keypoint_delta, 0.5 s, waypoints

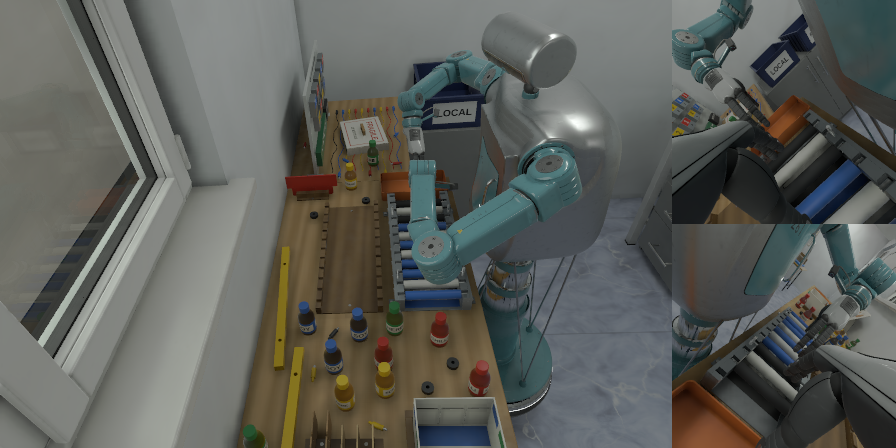R 192 880 1271, 0 100 0, -5 0 -100, 96, tips 15 -12 123, 21 105 124, 4 106 125. L 184 885 1079, 1 100 0, -6 0 -100, 96, tips 15 12 123, 21 -105 124, 4 -104 126. Base. Camera 1013, -6 65 75, 100 9 0

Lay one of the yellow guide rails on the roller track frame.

R500499501499501476502501524t500518501i500487501m500483500 L480490461511499527489501469t500483501i500521501m500517500 B500500500
